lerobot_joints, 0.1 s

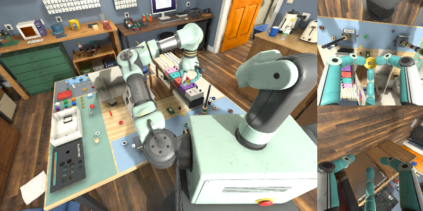R joints 2 43 68 75 80 -107 -11, 308 -772 129, 63 -16 -76, 73 -20 65, 42, tips 0 -50 147, 31 18 147, 1 -1 130. L joints 106 24 -82 98 153 -129 94, 463 80 392, 0 1 -100, -87 49 1, 25, tips 0 21 133, 18 -9 132, -18 -9 131. Torso joints 418. Base. Camera -177 199 857, 71 4 -70, 1 -100 -5
{"right_j1.pos": 1.9, "right_j2.pos": 43.2, "right_j3.pos": 67.6, "right_j4.pos": 75.1, "right_j5.pos": 79.9, "right_j6.pos": -107.0, "right_j7.pos": -11.1, "right_grip.pos": 29, "right_thumb_x.pos": 0.0, "right_thumb_y.pos": -49.6, "right_thumb_z.pos": 146.5, "right_index_x.pos": 30.7, "right_index_y.pos": 17.7, "right_index_z.pos": 146.6, "right_middle_x.pos": 1.4, "right_middle_y.pos": -0.5, "right_middle_z.pos": 129.9, "left_j1.pos": 106.0, "left_j2.pos": 23.8, "left_j3.pos": -81.7, "left_j4.pos": 98.1, "left_j5.pos": 153.1, "left_j6.pos": -128.7, "left_j7.pos": 93.7, "left_grip.pos": 18, "left_thumb_x.pos": 0.0, "left_thumb_y.pos": 21.3, "left_thumb_z.pos": 132.6, "left_index_x.pos": 18.0, "left_index_y.pos": -8.7, "left_index_z.pos": 132.1, "left_middle_x.pos": -18.0, "left_middle_y.pos": -9.2, "left_middle_z.pos": 131.4, "t1.pos": 418.0, "forward.pos": 0.0, "left.pos": 0.0, "turn_left.pos": 0.0}

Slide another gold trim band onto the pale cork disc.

{"right_j1.pos": 1.9, "right_j2.pos": 43.2, "right_j3.pos": 67.6, "right_j4.pos": 74.9, "right_j5.pos": 79.8, "right_j6.pos": -107.0, "right_j7.pos": -11.2, "right_grip.pos": 33, "right_thumb_x.pos": 0.0, "right_thumb_y.pos": -50.1, "right_thumb_z.pos": 146.3, "right_index_x.pos": 30.7, "right_index_y.pos": 17.8, "right_index_z.pos": 146.5, "right_middle_x.pos": 7.4, "right_middle_y.pos": -4.5, "right_middle_z.pos": 123.4, "left_j1.pos": 105.4, "left_j2.pos": 21.7, "left_j3.pos": -81.7, "left_j4.pos": 95.9, "left_j5.pos": 152.0, "left_j6.pos": -128.5, "left_j7.pos": 93.4, "left_grip.pos": 7, "left_thumb_x.pos": 0.0, "left_thumb_y.pos": 17.5, "left_thumb_z.pos": 130.5, "left_index_x.pos": 10.2, "left_index_y.pos": -4.8, "left_index_z.pos": 127.2, "left_middle_x.pos": -12.0, "left_middle_y.pos": -7.2, "left_middle_z.pos": 128.3, "t1.pos": 418.0, "forward.pos": 0.0, "left.pos": -0.1, "turn_left.pos": 0.0}
